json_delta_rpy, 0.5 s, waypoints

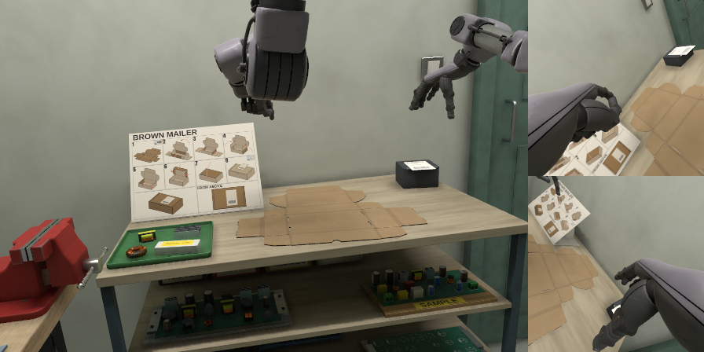R 483 -212 1140, 16 7 -98, 89 42 17, 96, tips 16 -11 123, 26 106 124, 5 106 125, -16 106 122, -40 102 103. L 529 259 1140, 16 -7 -98, -89 41 -17, 0, tips 33 -78 94, 26 -110 121, 5 -40 65, -11 -37 60, -27 -35 56. Base. Camera -537 368 1268, 96 -9 -25, -12 -99 -8

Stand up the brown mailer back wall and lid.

{"right": {"position": {"x": 0.6, "y": -0.4, "z": -0.5}, "rotation": {"roll": 0.0, "pitch": 0.0, "yaw": -0.3}, "grip": 0.34, "thumb": {"thumb_x": 43.8, "thumb_y": 112.1, "thumb_z": -47.7}, "index": {"index_x": 4.3, "index_y": 36.9, "index_z": -26.6}, "middle": {"middle_x": 0.0, "middle_y": 44.6, "middle_z": -21.0}, "ring": {"ring_x": -4.0, "ring_y": 36.1, "ring_z": -22.0}, "little": {"little_x": -4.2, "little_y": 20.2, "little_z": -18.0}}, "left": {"position": {"x": 0.4, "y": 0.2, "z": 0.4}, "thumb": {"thumb_x": 0.0, "thumb_y": 0.0, "thumb_z": 0.9}, "index": {"index_x": 0.5, "index_y": -0.1, "index_z": 0.0}, "middle": {"middle_x": 0.0, "middle_y": -0.1, "middle_z": -0.5}, "ring": {"ring_x": 0.2, "ring_y": 0.2, "ring_z": -0.2}, "little": {"little_x": 0.1, "little_y": -0.5, "little_z": -1.8}}}
